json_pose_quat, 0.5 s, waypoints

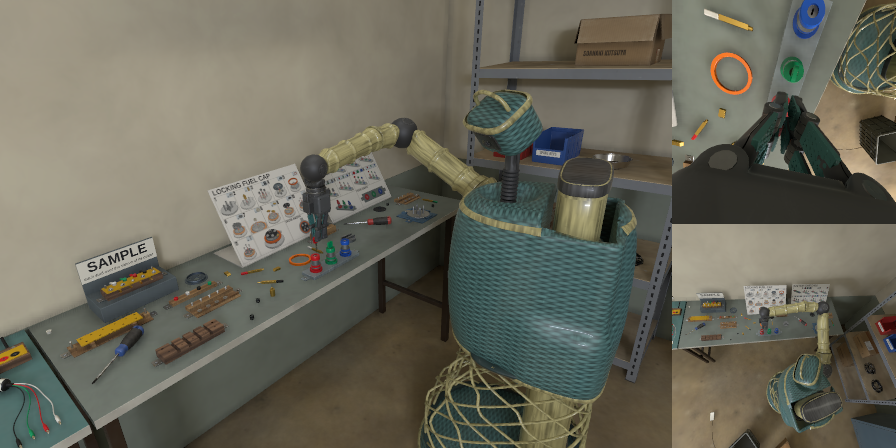R 617 125 134, 0 0 -100, -98 21 0, 4. Base. Camera -155 1228 735, 50 -78 -39, -85 -52 -6
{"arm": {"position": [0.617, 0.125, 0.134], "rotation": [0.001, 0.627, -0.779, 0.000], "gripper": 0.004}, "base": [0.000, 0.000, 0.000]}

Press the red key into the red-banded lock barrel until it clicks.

{"arm": {"position": [0.616, 0.127, 0.128], "rotation": [0.000, 0.627, -0.779, -0.002], "gripper": 0.000}}
